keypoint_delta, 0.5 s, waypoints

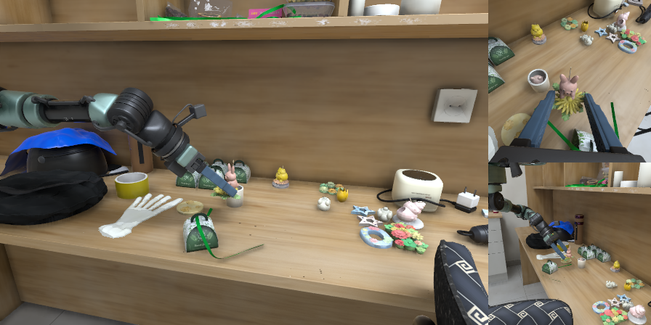R -39 238 559, 62 70 35, 49 0 -87, 49. Camera 330, 0 31 95, 100 -1 0

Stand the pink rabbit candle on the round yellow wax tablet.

R407523563513502483498502486
